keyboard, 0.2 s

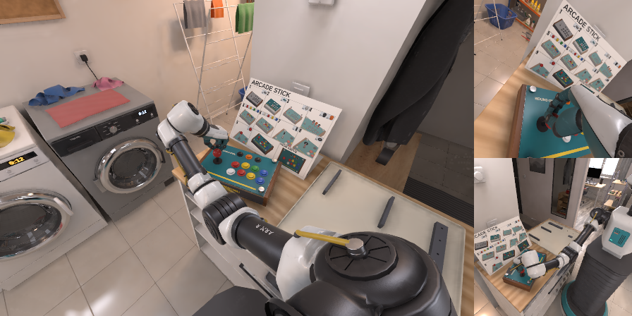R -74 495 569, 0 100 1, 78 -1 63, 1, tips 25 46 119, 23 56 123, 7 66 125, -10 43 56, -22 42 51. Base. Head -38 42. Camera 611, 1 69 72, 100 -2 0

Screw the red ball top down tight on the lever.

> x1 thumb -1 -5 4 index 0 1 1 middle 0 2 2
